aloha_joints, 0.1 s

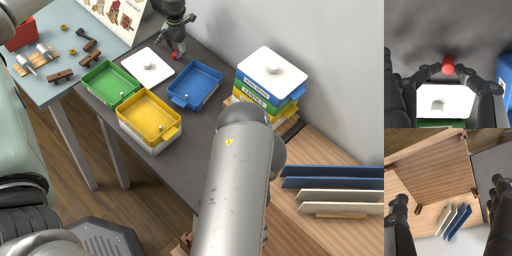R joints 143 50 -132 121 -76 27 63, 448 -291 303, 0 0 -100, 0 100 0, 126, tips 0 -75 145, 23 74 147, 0 74 147, -23 74 147. L joints 91 34 -128 54 -58 21 -144, 641 405 31, 0 0 -100, 17 -98 0, 17, tips 0 19 144, 23 -90 139, 0 -16 146, -23 -86 142. Torso joints 811. Base. Camera 217 -479 1028, 27 47 -84, 88 -47 2
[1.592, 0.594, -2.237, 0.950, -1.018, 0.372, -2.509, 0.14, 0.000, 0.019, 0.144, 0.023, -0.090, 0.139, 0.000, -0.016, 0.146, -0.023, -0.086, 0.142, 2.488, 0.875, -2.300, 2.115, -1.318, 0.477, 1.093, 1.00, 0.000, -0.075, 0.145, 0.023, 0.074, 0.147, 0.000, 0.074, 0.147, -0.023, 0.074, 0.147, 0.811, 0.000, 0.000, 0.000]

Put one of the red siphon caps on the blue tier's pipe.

[1.607, 0.602, -2.235, 0.967, -1.028, 0.369, -2.507, 0.02, 0.000, 0.007, 0.139, 0.023, -0.086, 0.142, 0.000, 0.003, 0.138, -0.023, -0.089, 0.140, 2.488, 0.875, -2.300, 2.116, -1.318, 0.477, 1.093, 1.00, 0.000, -0.075, 0.145, 0.023, 0.074, 0.147, 0.000, 0.074, 0.147, -0.023, 0.074, 0.147, 0.811, 0.000, 0.000, 0.000]
